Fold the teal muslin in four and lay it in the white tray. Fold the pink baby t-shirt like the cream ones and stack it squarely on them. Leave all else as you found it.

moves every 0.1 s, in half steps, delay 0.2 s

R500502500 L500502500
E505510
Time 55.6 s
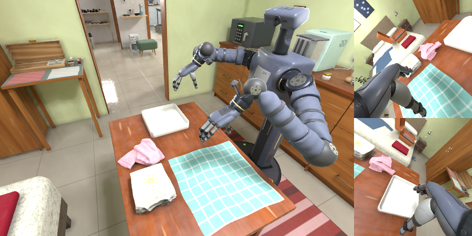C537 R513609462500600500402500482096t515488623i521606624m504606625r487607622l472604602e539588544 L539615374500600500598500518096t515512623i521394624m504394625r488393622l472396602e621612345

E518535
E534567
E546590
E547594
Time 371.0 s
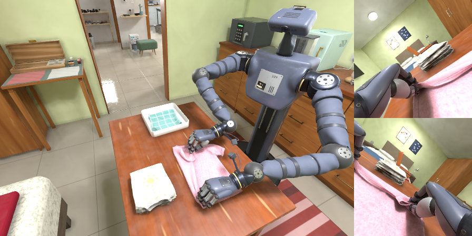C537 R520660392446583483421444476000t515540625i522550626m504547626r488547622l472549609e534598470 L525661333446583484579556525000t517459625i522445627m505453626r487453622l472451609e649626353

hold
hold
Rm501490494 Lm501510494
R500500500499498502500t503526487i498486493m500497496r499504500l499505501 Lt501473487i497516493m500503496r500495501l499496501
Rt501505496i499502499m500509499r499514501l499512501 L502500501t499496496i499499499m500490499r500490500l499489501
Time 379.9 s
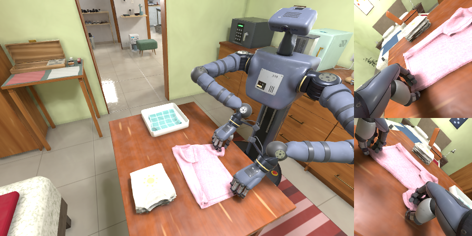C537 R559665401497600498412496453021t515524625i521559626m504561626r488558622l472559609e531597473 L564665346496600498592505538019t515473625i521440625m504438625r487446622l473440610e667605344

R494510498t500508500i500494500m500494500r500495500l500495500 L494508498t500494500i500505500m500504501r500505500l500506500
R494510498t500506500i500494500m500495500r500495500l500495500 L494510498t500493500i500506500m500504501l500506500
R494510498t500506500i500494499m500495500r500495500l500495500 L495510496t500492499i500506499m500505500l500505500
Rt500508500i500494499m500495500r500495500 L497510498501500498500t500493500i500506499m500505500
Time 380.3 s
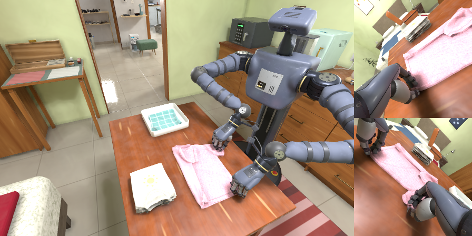C537 R558665401496600497412496453006t515532625i521552626m504554626r488552622l472553609e531597473 L563665345496600498592505538007t515467625i521446626m504444626r487452622l472448610e666605344

Rm500495500 Lt500493500i500506499m500505500
Rt501509499m500495500 Lt500493500m500505500
Rt501512498 Lt500491499m500505500
Rt502516495i500495498m500497498 Lt501485495i499507497m500503498
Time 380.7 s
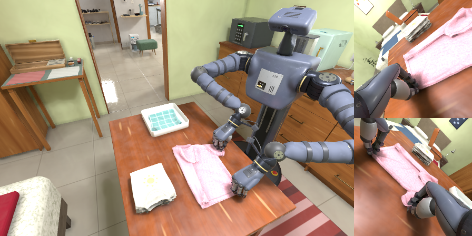C537 R558665401497600497412496453000t514535626i521549625m504549626r488547622l472549609e531597473 L563665345496600498592504538000t515463626i521449626m504449626r487453621l472451610e666605344

Rt503530488i499487494m500494496 Lt503471488i498515494m500507496
Rt505542479i497480490m501490494 Lt505459479i497521490m501510494
Rt506543478 Lt506458478i498522489m501510494
hold
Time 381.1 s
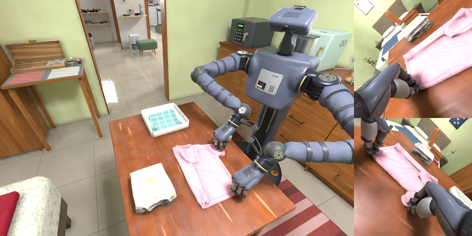C537 R558665401497600497412496453000t514537626i522547624m504548625r488547622l472549609e531597473 L563665345496600498592504538000t514461625i521450625m504450625r487453621l472451610e666605344

Rm501489494 Lt506461479
hold
Ri496480490
hold
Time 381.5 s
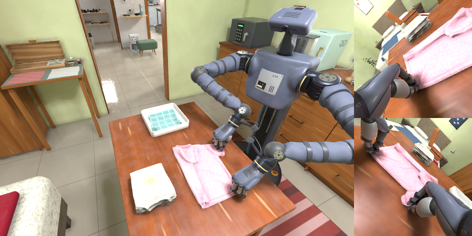C537 R558665401496600497412496453000t513539625i522548625m502548625r488547622l472549609e531597473 L563665345496600498592504538000t513458625i521451625m506449625r487453621l472451610e666605344

hold
R497504500 L498506499
R496498502500498500500 L498502499
R495490504500496500500 L500494500
R496482505500496500500 L500488500
R498478506502494501500 L500486500
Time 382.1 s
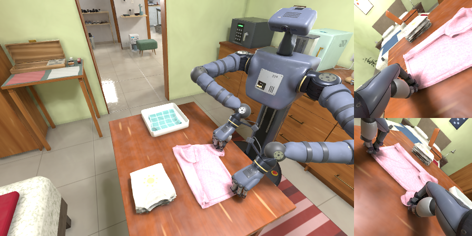C537 R557665401496600498412496452000t513539625i522548625m502548625r488547622l472549609e531596474 L563665345496600498592504538000t513458625i521450625m506449625r487453621l472451610e666605344

R496482509503490500500 L500486500
R491486513501484498500 L498490499501500498500
R487488515501478498500 L498494499502500497500
R484492518502476497500 L497496500
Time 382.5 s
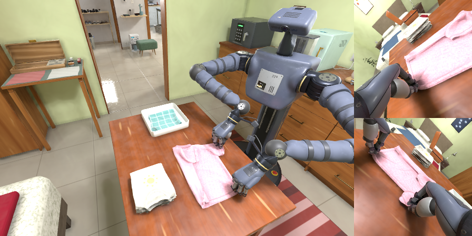C537 R556660402497600499416497447000t513539625i522548625m502548625r488547622l472549609e528593478 L563662345496600499592504538000t513458625i521451625m506449625r487453621l472451610e666604344

R483494520502476497500 L498496499501500498500
R482496522502478497500e482480546 L498498499501500496500
R483498520501480498500e485478541 L498500499e491490499
R486502517501486498500 L498502499e496502499
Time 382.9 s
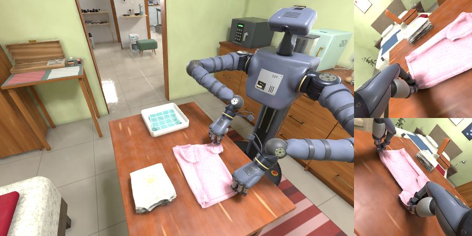C537 R553658406499600500426499433000t513539625i522548625m502548625r488547622l472549609e524590487 L562660345499600500592501538000t513458625i521451625m506449625r487453621l472451610e665602344

R491504513501490498500 L500504497e498502499
Le500496500
hold
hold
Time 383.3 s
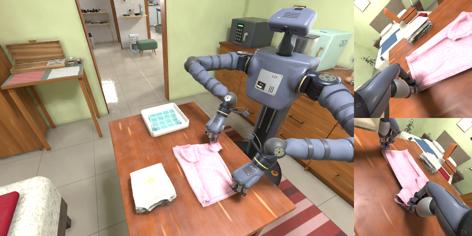C537 R550657409500600500433500426000t513540625i522548625m502549625r488547622l472549609e523588492 L562660344500600500592500538000t513458625i521451625m506449625r487453621l472451610e664603344

hold
R497496500 L498500499501500498500
R494488498501502498500 L497498500502500497500
R488480496501506498500 L496498499501500496500
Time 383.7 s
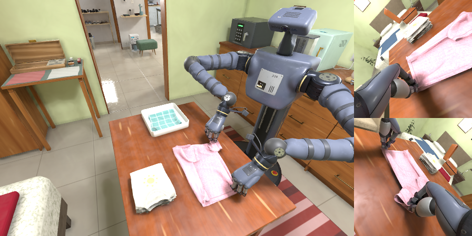C537 R550658409500600500433500426000t513540625i522548625m502549625r488547622l472549609e523588492 L562660344500600500592500538000t513458625i521451625m506449625r487453621l472451610e664603344

R482476494502508497500 L496498499501500496500
R479476492504510495500 L494496498502500494500
R475474490504512495500 L491496499503500492500
R469474488505514496500 L488496496504500491500
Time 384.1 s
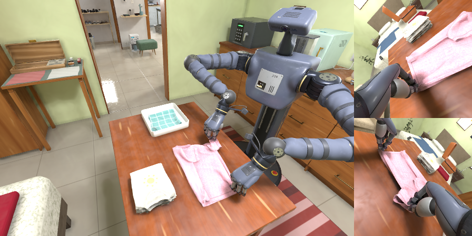C537 R548653408502600502430502429000t513540625i522548625m502549626r488547622l472549609e523585493 L561659344503600502592497538000t513458625i521451625m506449625r487453621l472451610e662602344

R467478488506516495500 L486498495504500491500
R466484485506518492500 L486498495503500490500
R463490486507518490500 L486500495503500490500
R460494484507520490500 L486500495504500491500
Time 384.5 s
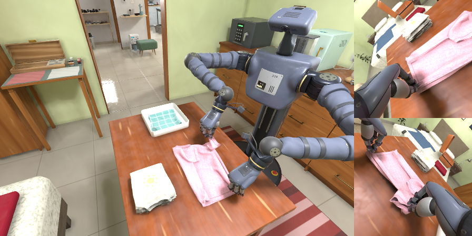C537 R541647406506600505423508437000t513540625i522548625m502549626r488547622l472549609e523583491 L559658344510599505592489538000t513458625i521451625m506449625r487453621l472451610e656601344

R460496484507520490500e506492485 L486500495505500489500
R459500485505520489500e506494485 L487502493505500486500
R459502485507520487500e506498485 L486502495505500486500
R461508486508520486500e507506480 L485504494505500486500m499512494
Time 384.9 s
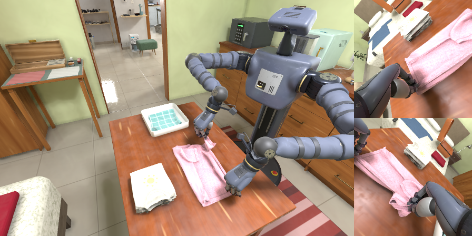C537 R533646402515598509415517450000t513540625i522548625m502549626r488547622l472549609e524583488 L556658343518598508591480537000t513458625i521451625m506449625r487453621l472451610e649600345

R461512486508520486500e508508479 L485506494506500485500
R462518485506518485500e509508477 L485508494504500484500
R463520486505516486500e509510477 L485506494503500485500
R465524487505516486500 L486506495505500486500
